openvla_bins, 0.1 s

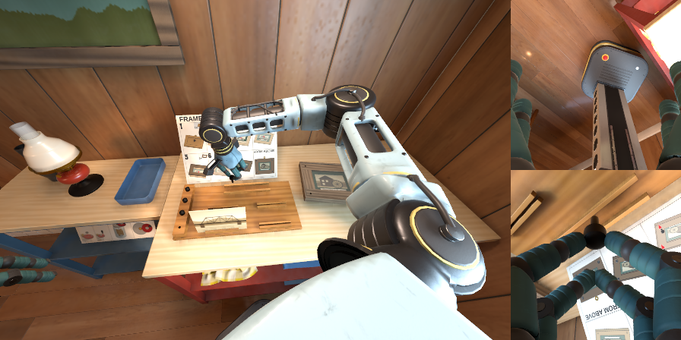R -74 7 606, 13 53 84, -82 -42 39, 13, tips 18 -15 130, 19 14 130, -19 5 130, -19 -6 130. L -425 220 273, 0 69 73, 58 -59 56, 112, tips 19 66 131, 19 -66 131, -19 -66 131, -19 66 131. Base. Head -36 46. Camera 618, 0 -69 -73

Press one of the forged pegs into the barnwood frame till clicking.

145 122 136 128 117 117 0 128 128 128 128 128 128 128 128 128 128 128 128 128 128 128 128 128 128 255 128 128 128 128 128 128 128 128 128 128 128 128 128 128 128 128 128
